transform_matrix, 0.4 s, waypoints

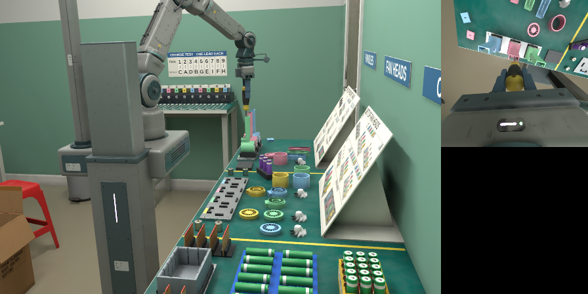R 493 -297 1056, 0 -1 -100, -94 -33 1, 31. Base. Camera -1285 -549 1285, 95 20 -24, 20 -98 -4
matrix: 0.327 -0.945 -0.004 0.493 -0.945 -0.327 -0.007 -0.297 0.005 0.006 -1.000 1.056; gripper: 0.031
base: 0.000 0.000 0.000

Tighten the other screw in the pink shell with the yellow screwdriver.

matrix: -0.586 -0.810 -0.009 0.489 -0.810 0.586 -0.009 -0.297 0.012 0.002 -1.000 1.052; gripper: 0.000
